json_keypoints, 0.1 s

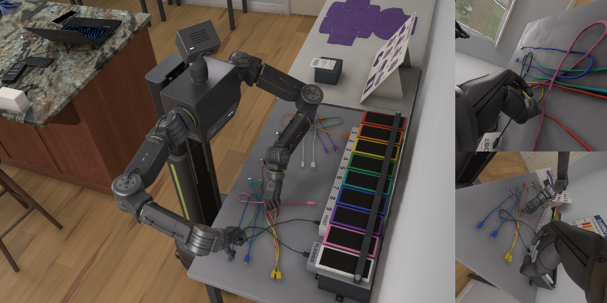R 479 -421 196, 34 7 -94, -21 98 0, 15, tips 14 20 90, 14 59 92, 5 36 63, -8 34 55, -18 33 50. L 416 -117 16, 27 -4 -96, -4 100 -5, 0, tips 15 -30 89, 16 -48 91, 6 -36 58, -8 -34 52, -18 -33 47. Base. Camera 984 -961 1370, -47 52 -71, 81 57 -11
{"right": {"points": [438.3, -429.2, 308.5, 482.4, -437.7, 195.9, 475.1, -403.3, 195.9], "thumb": [13.8, 19.9, 90.4], "index": [14.0, 59.1, 91.6], "middle": [5.5, 36.3, 62.5], "ring": [-8.2, 33.5, 55.5], "little": [-17.9, 33.0, 50.2]}, "left": {"points": [384.4, -112.4, 131.2, 416.0, -107.4, 15.1, 416.8, -127.4, 16.2], "thumb": [14.7, -30.4, 89.3], "index": [16.0, -47.7, 90.6], "middle": [5.8, -36.3, 58.1], "ring": [-8.3, -34.2, 51.6], "little": [-17.8, -33.0, 46.7]}, "base": [0.0, 0.0, 0.000]}

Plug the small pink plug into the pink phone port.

{"right": {"points": [438.2, -429.1, 308.6, 482.3, -437.6, 195.9, 475.0, -403.3, 195.9], "thumb": [13.8, 20.1, 90.3], "index": [13.8, 59.0, 91.6], "middle": [5.5, 36.4, 62.0], "ring": [-8.2, 33.5, 55.6], "little": [-17.3, 33.1, 50.1]}, "left": {"points": [394.8, -107.1, 144.1, 433.6, -110.3, 29.5, 421.1, -139.5, 30.5], "thumb": [14.7, -22.7, 90.5], "index": [14.2, -56.7, 91.4], "middle": [4.8, -36.9, 62.8], "ring": [-8.3, -34.3, 53.2], "little": [-17.7, -33.1, 48.2]}}
